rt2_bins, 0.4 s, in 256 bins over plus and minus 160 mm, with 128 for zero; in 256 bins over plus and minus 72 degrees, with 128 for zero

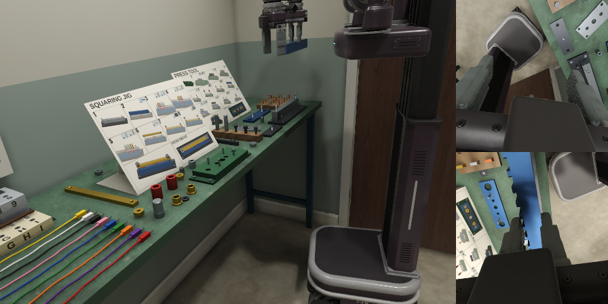R 312 -275 1165, 0 -1 -100, -97 24 0, 24. L 348 129 1159, 0 0 -100, 59 -81 0, 94. Base. Camera 167 1292 1263, 29 -88 -37, -96 -28 -8

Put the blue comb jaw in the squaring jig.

0 130 129 128 128 128 128 229 131 129 127 128 128 128 0 128 128 128
